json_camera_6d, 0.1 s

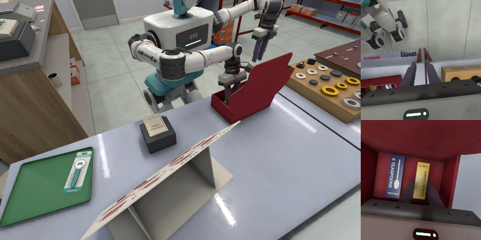R 260 -78 857, 17 83 53, -87 38 -32, 39. L 436 -350 979, 3 69 73, 87 -37 31, 32. Base. Camera 603, -3 -69 -73
{"right": {"position": [0.260, -0.078, 0.857], "rotation": [0.467, 0.411, -0.783, -0.869, 0.379, -0.319], "gripper": 0.039}, "left": {"position": [0.436, -0.350, 0.979], "rotation": [-0.485, -0.625, 0.612, 0.874, -0.372, 0.313], "gripper": 0.032}, "base": [0.000, 0.000, 0.000]}

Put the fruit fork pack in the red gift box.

{"right": {"position": [0.260, -0.076, 0.859], "rotation": [0.466, 0.411, -0.783, -0.869, 0.378, -0.319], "gripper": 0.054}, "left": {"position": [0.436, -0.350, 0.979], "rotation": [-0.485, -0.625, 0.612, 0.874, -0.372, 0.313], "gripper": 0.032}, "base": [0.000, 0.000, 0.000]}
